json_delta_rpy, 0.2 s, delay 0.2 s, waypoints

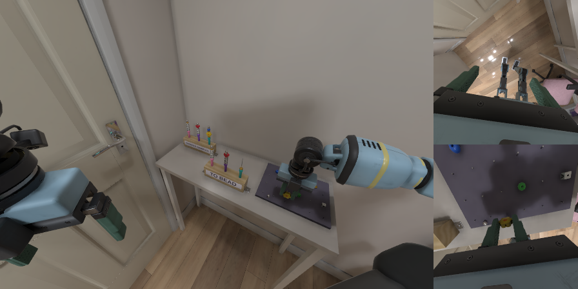R 442 -366 862, 1 0 -100, -71 -71 0, 28. L 329 160 1097, 0 0 -100, 0 -100 0, 110. Base. Camera 192 -22 1340, 78 -20 -60, -25 -97 0

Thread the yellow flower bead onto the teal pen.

{"right": {"position": {"x": 41.7, "y": 40.7, "z": 70.0}, "rotation": {"roll": 0.0, "pitch": 0.0, "yaw": 0.6}, "grip": 0.20}, "left": {"position": {"x": 0.2, "y": 0.2, "z": -0.1}}, "base": {"forward": 0.0, "left": 0.4, "turn_left": 0.0}}
